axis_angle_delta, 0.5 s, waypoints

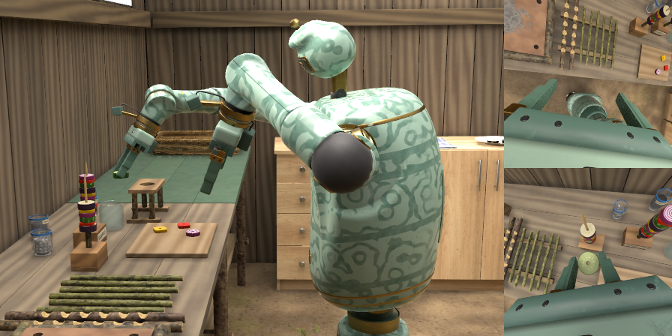R 650 -122 249, 49 23 -84, 42 -91 0, 39. L 350 285 327, 37 -23 -90, -8 -97 21, 110. Base. Camera 180 1533 586, 7 -98 -19, -100 -7 -1

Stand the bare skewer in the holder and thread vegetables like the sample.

right position: 4.8 1.7 3.2; rotation: 0.00 0.02 -1.00 1.5; gripper: 3.5
left position: 0.0 0.0 0.0; rotation: -0.87 -0.13 -0.47 0.1
base: 0.0 0.0 0.0
